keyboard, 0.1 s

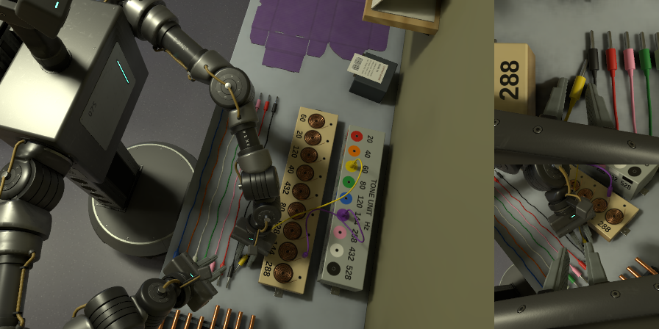R -69 926 109, 51 74 43, 65 0 -76, 22. L -5 1122 150, -27 82 -50, -88 0 47, 27. Base. Camera 1138, 0 93 36, 100 0 0

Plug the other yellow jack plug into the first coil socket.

L> x27
